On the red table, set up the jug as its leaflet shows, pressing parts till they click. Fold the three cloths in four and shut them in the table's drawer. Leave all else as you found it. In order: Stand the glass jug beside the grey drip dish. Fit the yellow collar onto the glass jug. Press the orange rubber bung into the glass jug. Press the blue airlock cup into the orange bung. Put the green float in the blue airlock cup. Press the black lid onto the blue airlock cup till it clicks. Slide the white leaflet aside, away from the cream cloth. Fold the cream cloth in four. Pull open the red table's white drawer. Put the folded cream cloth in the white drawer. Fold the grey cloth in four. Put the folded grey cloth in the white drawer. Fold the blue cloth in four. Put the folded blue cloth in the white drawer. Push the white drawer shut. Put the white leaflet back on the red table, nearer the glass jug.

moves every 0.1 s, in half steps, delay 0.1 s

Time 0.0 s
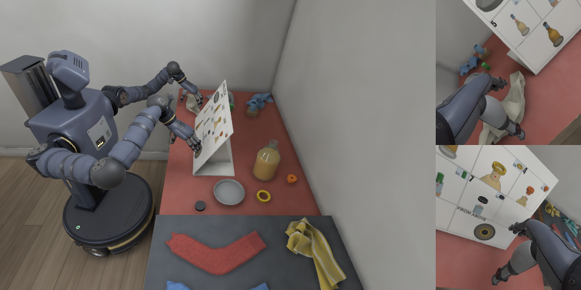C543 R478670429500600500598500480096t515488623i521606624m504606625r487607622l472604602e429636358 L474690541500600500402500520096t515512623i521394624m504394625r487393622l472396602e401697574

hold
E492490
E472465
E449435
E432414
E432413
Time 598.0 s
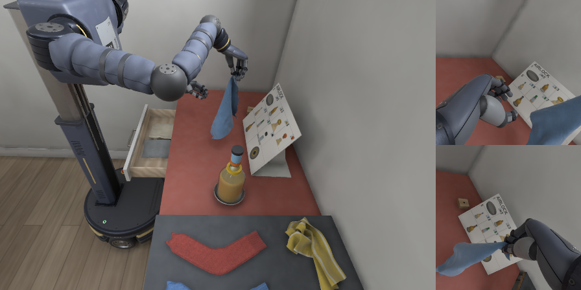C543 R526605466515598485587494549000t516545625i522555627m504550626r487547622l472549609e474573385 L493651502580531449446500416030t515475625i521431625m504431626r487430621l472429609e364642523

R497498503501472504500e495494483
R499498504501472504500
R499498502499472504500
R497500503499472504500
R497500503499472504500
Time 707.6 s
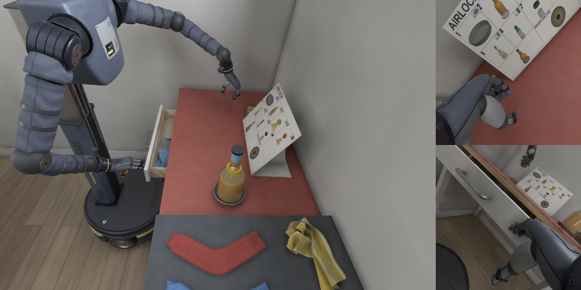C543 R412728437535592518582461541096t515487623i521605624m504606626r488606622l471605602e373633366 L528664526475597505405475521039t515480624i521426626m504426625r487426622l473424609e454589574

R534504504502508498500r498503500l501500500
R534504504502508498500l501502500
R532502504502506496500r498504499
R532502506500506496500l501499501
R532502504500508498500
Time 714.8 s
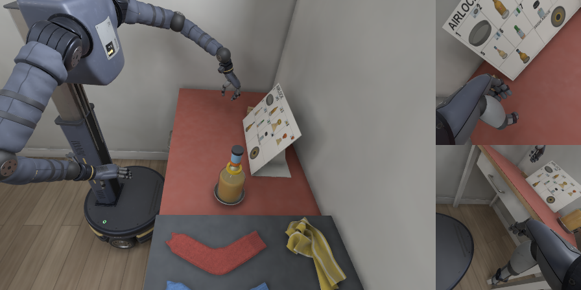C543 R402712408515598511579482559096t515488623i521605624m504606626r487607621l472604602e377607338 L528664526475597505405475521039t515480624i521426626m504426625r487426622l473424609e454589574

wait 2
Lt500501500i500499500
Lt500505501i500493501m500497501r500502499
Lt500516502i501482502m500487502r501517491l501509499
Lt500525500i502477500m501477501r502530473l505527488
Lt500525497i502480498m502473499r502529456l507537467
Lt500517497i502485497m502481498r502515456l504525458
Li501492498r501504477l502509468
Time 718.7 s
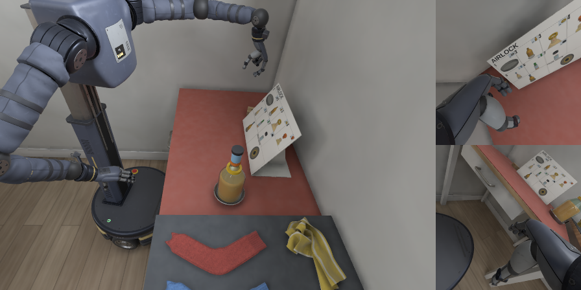C543 R407712404516598508587482547096t515488623i521605624m504606626r487607621l472604602e372607339 L552617505452587495413452491052t515487624i524420625m506420625r490460566l478461560e490567555

L496496498 B539498440
B532498453
R500500500 L496498503 B522499468
L495498505 B510500485
L494496510
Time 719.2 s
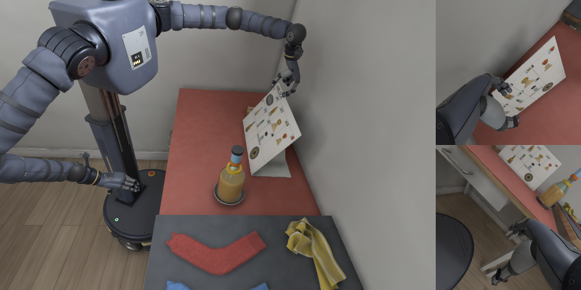C543 R414712397517598505594482529096t515488623i521605624m504606626r487607621l472604602e366606340 L576617467451587505413451509052t515487624i524420625m506420625r490460566l478461560e525567528

L492494510
hold
R502500499
hold
hold
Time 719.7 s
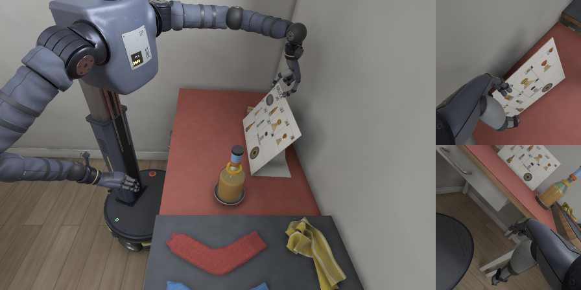C543 R414712397517598505594482528096t515488623i521605624m504606626r487607621l472604602e366607340 L576617467452588505413452509052t515487624i524420625m506420625r490460566l478461560e525567528

hold
hold
hold
L508504500500498500500t500497500i500502500m500503500
L517506502m500501500r500500499
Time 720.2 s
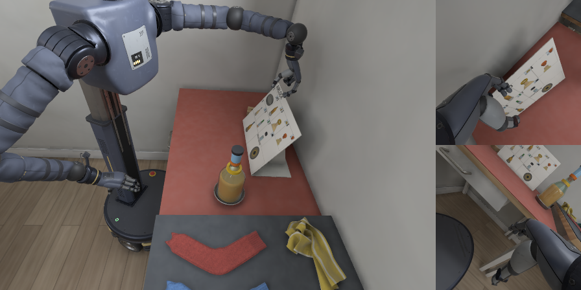C543 R414712397517598505594482528096t515488623i521605624m504606626r487607621l472604602e366607340 L576617467452588505413452509052t515487624i524420625m506420625r490460566l478461560e525567528

L522508505501496502500t500492500i500504500m500504500r500500498l501500498
L522508505501496502500t500499500i500501500m500501500r500500499l501500500
L524510504501496502500t500494499i500503499m500504499l500500499
L526512504500494500500t500501500i500501500m500501500r500500501l500500501
L528514503500494500500
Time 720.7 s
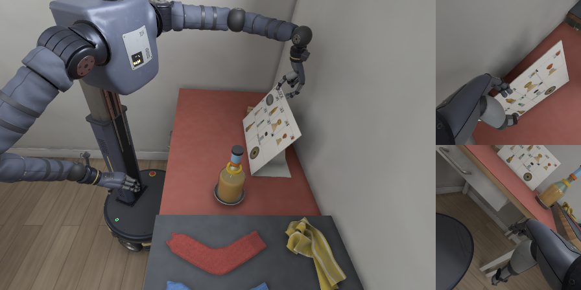C543 R414712397517598505594482528096t515488623i521605624m504606626r487607621l472604602e366607340 L582619468450587504414450506043t515482624i524423625m506423625r490460565l479461559e526568524

L526516505501494502500
L524520506
L524522506500496500500
L523524502500496500500
L521526503500496500500
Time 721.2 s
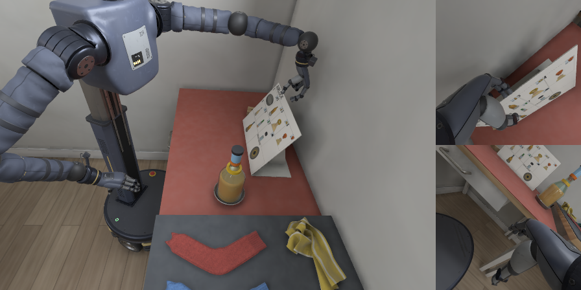C543 R414712397517598505594482528096t515488623i521605624m504606626r487607621l472604602e366607340 L589624469449586501414449502043t515482624i524424625m506424625r490460566l479461560e528570518

L518530504500496500500
L513532503
L507532502500498500500
L502530501
L496528501
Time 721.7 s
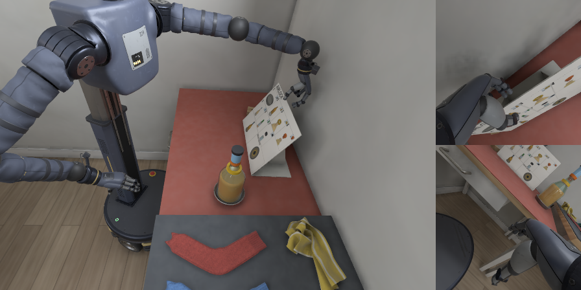C543 R414712397517598505594482528096t515488623i521605624m504606626r487607621l472604602e366607340 L593632470448586500414448499043t515482624i524424625m506424625r490460566l479461560e528574512

L494526500
L490524501
L487524499
L487520499
L490516501
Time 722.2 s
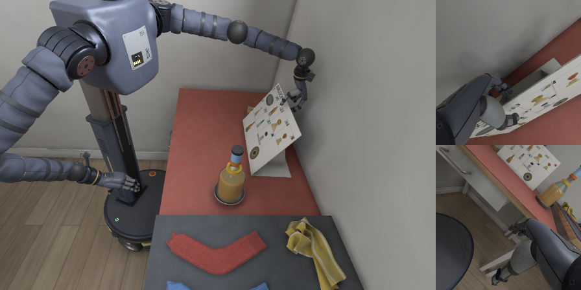C543 R414712397517598505594482528096t515488623i521605624m504606626r487607621l472604602e366607340 L591639470448586500414448499043t515482624i524424625m506424625r490460566l479461560e527577514

L494510500
hold
hold
L500500500
Lt500496500i500504500m500504500
Lt500495500i500505500m500505500
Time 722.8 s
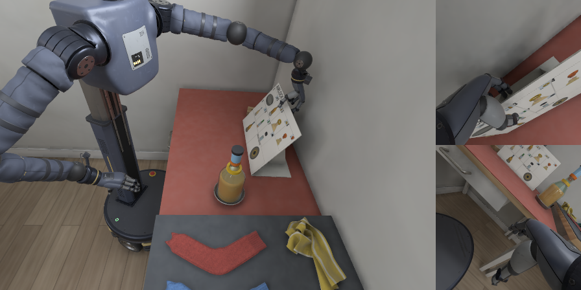C543 R414712397517598505594482528096t515488623i521605624m504606626r487607621l472604602e366607340 L589641470449586499414449499043t515482624i524424625m506424625r490460566l479461560e527579515

Li500505500m500505500
Lt500496500i500505500m500505500
Lt500496500i500505500m500505500
Lt500496500i500505500m500505500
Lt500496500i500505500m500505500
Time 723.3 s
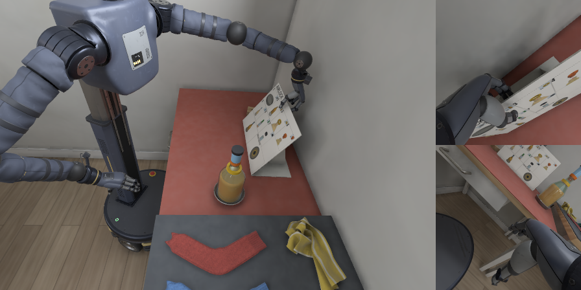C543 R414712397517598505594482528096t515488623i521605624m504606626r487607621l472604602e366607340 L589641470449586499414449499028t515475624i524433625m506433625r490460566l479461560e527579515

Lt500496500i500505500m500505500
Lt500496500i500505500m500505500
Lt500495500i500505500m500505500
Lt500495500i500505500m500505500
Lt500495500i500505500m500505500
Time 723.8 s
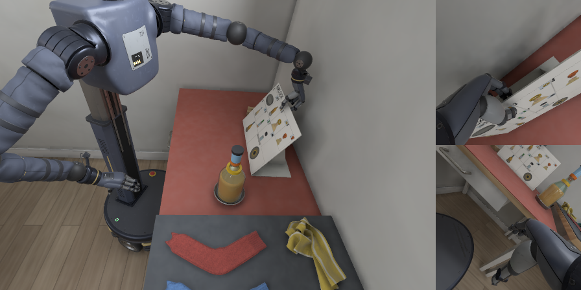C543 R414712397517598505594482528096t515488623i521605624m504606626r487607621l472604602e366607340 L589641470449586499414449499014t515469624i524440626m506440625r490460566l479461560e527579515

Lt500495500i500506500m500505500
Lt500495500i500506500m500505500
Lt500495500i500505500m500505500
Lt500495500i500501500
Lt500493498i499505498m500504498
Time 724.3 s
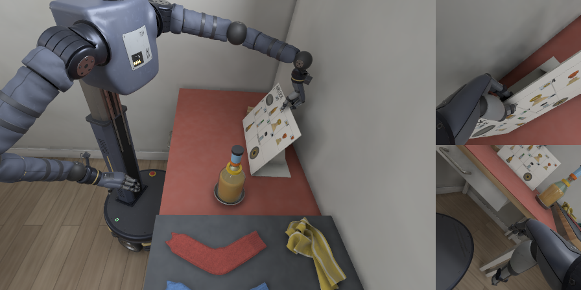C543 R414712397517598505594482528096t515488623i521605624m504606626r487607621l472604602e366607340 L590641470449586499414449499001t515463625i524447626m506447626r490460566l479461560e527579515

Lt502478491i497512495m499510494r500500498l500500498
Lt504465481i495519491m498517489r500500497
Lt505462477i494521489m498519487r500500497l501500497
Lt506462477i494522489m498520488r500500497
Lt506462478r500500497l501499498
Lr500500497l501500498
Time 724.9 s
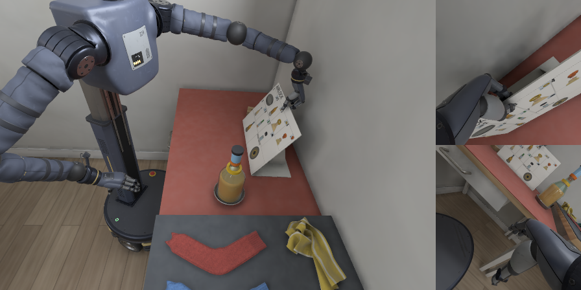C543 R414712397517598505594482528096t515488623i521605624m504606626r487607621l472604602e366607340 L589642470449586499414449499000t515460624i523448626m506448625r490460562l479461556e527579515

Lr500500497l500500498
hold
Lr500499497l500500498
L498494501
L498490501l500499498
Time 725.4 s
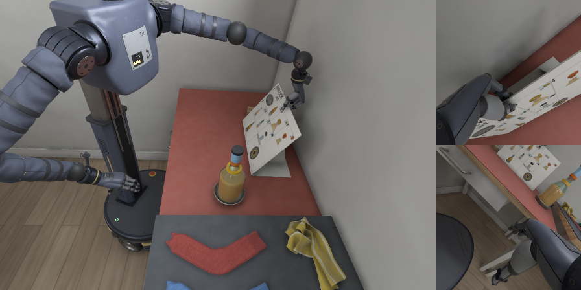C543 R414712397517598505594482528096t515488623i521605624m504606626r487607621l472604602e366607340 L589641470449586499414449499000t515460624i523449626m506449625r491460558l479460553e527579515

L500488500
L500488500r499499499l500499499
L500486500e502488499
L498484501e501486504
L496484501r500498499l500499499
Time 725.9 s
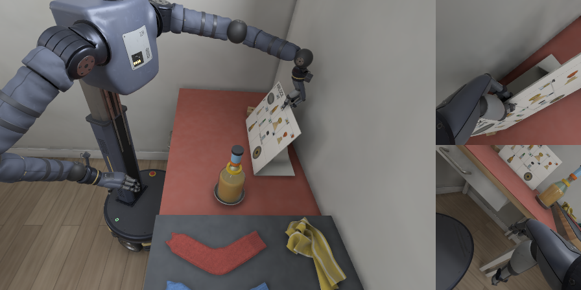C543 R414712397517598505594482528096t515488623i521605624m504606626r487607621l472604602e366606340 L589639470449586500414449499000t515460624i523449626m506449625r490458557l478459552e527577516

L496486501
L498490501501500502500
hold
hold
hold
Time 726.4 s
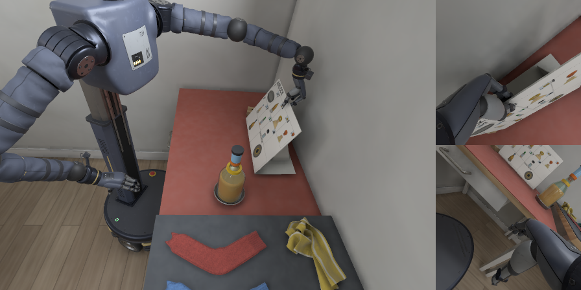C543 R414712397517598505594482528096t515488623i521605624m504606626r487607621l472604602e366607340 L589637470448586500414448499000t515460624i523449626m506449625r490457556l478458551e527576517

L489498499
L479498499
L475498500
L473496501499500502500
L473496501
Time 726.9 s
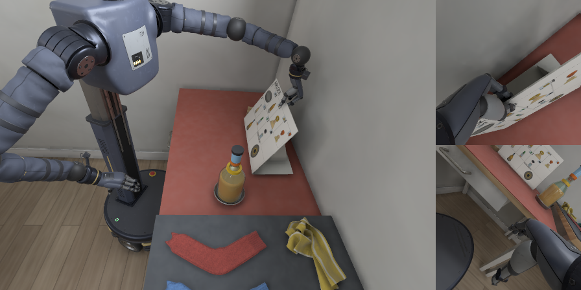C543 R414712397517598505594482528096t515488623i521605624m504606626r487607621l472604602e366607340 L585637470448586500414448499000t515460624i523449626m506449625r490457556l478458551e527576520

L473498501501498502500
L470496497501498504500
L468496498
L467496498
L465496501
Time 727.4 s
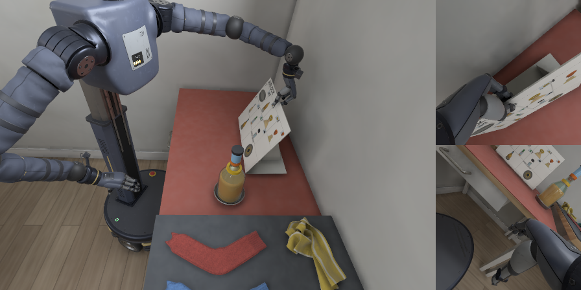C543 R414712397517598505594482528096t515488623i521605624m504606626r487607621l472604602e366607340 L577636469447585499415447498000t515461624i523449626m506449625r490457556l478458551e525576527

L465496501499498502500
L465498501
L465498499499500504500e493494520
L462498498
L462496498
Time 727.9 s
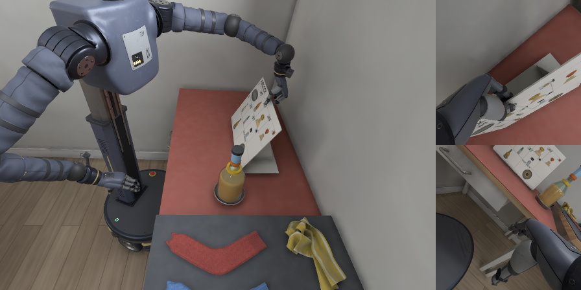C543 R414712397517598505594482528096t515488623i521605624m504606626r487607621l472604602e366607340 L567636469446584498416446498000t515461624i523449626m506449625r490457556l478458551e523576533

L463498500501498502500
L463496500
L461498500501500504500
L460498498
L460498498
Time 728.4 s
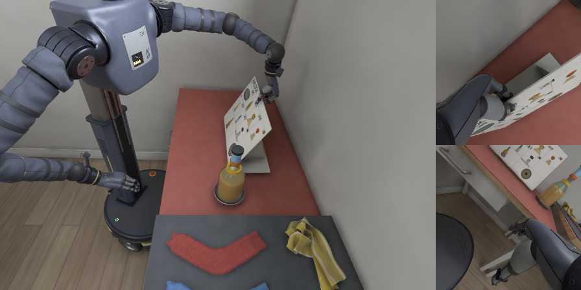C543 R414712397517598505594482528096t515488623i521605624m504606626r487607621l472604602e366607340 L557636469445583498417445497000t515461624i523449626m506449625r490457556l478458551e521576538

L461498500499498502500
L460498498
L462500498
L462500498501500504500
L462500498
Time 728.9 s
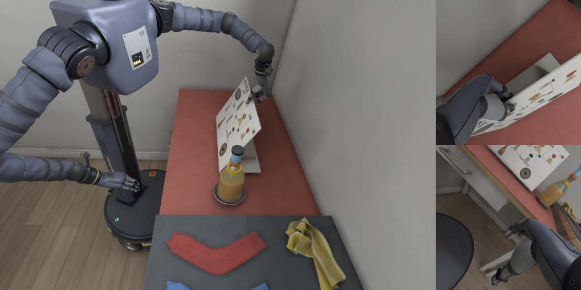C543 R414712397517598505594482528096t515488623i521605624m504606626r487607621l472604602e366607340 L546636468444583497417444497000t515461624i523449626m506449625r490457556l478458551e519577543

L462500498e495494512
L463500500
L465500499
L465502499
L467502498
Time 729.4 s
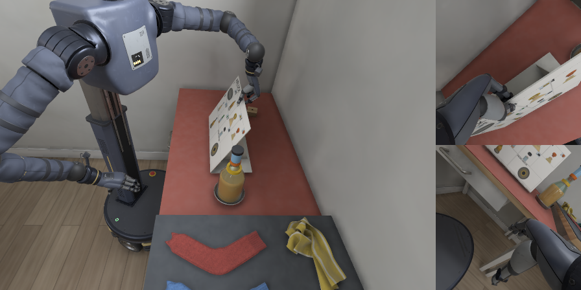C543 R414712397517598505594482528096t515488623i521605624m504606626r487607621l472604602e366607340 L536636468444583498418444497000t515461624i523449626m506449625r490457556l478458551e517576545

L468502498i495520490
L468502498
L470502497
L470500497
L472500497
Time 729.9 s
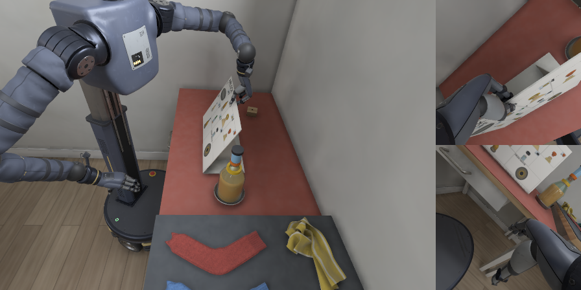C543 R414712397517598505594482528096t515488623i521605624m504606626r487607621l472604602e366607340 L528637468444583498418444496000t515461624i523449626m506449625r490457556l478458551e516577547

L475502498
L477502498
L479502499
L487500499
hold
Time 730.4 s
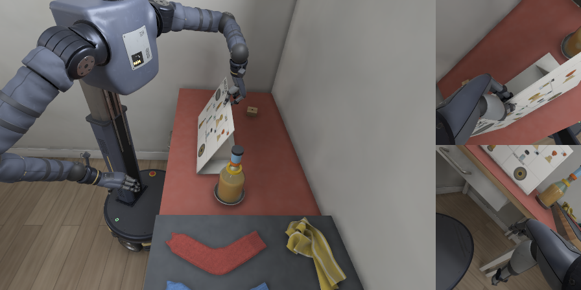C543 R414712397517598505594482528096t515488623i521605624m504606626r487607621l472604602e366607340 L521638467443582498418443497000t515461624i523449626m506449625r490457556l478458551e516578548

hold
hold
L496500499
L492504500
L489506499500498500500
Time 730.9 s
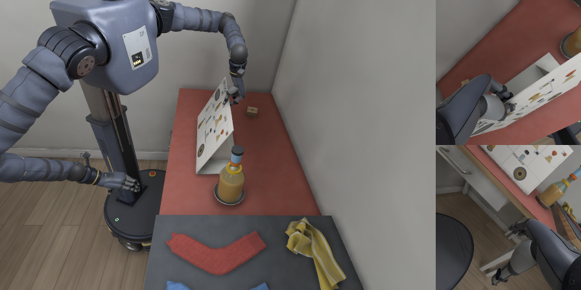C543 R414712397517598505594482528096t515488623i521605624m504606626r487607621l472604602e366607340 L521638467443582498418443497000t515461624i523449626m506449625r490457556l478458551e516578548

L492506500
L496506499
L500506500
L502506499500500500500
L504504499499500498500
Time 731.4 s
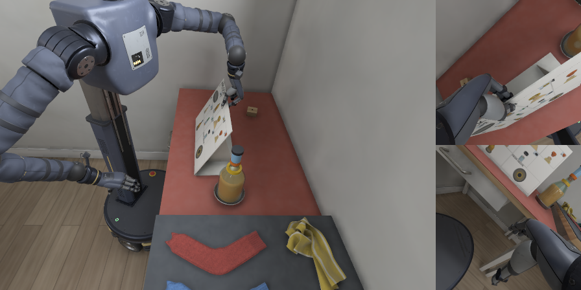C543 R414712397517598505594482528096t515488623i521605624m504606626r487607621l472604602e366607340 L519640467444583497417444496000t515461624i523449626m506449625r490457556l478458551e515579548

L506504500
L506502500501500498500
L506502500501500496500
hold
hold
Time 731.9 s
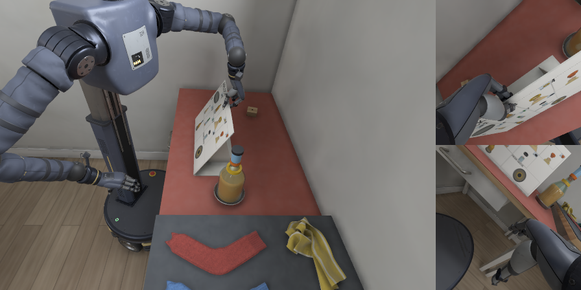C543 R414712397517598505594482528096t515488623i521605624m504606626r487607621l472604602e366607340 L521642467446584497416446496000t515460624i523449626m506449625r490457556l478458551e516580547

hold
Lt502479491i498511495m499510494
Lt499500500i500501500m500501500
Lt500501500i500498500m500499500
L500500500t500502500i499497500m500497500
Lt500502500i500496500m500496500
Lt500507500i499490500m500491500r500501502l500501501
Lt500515500i500483500m500484500r500504504l501503503
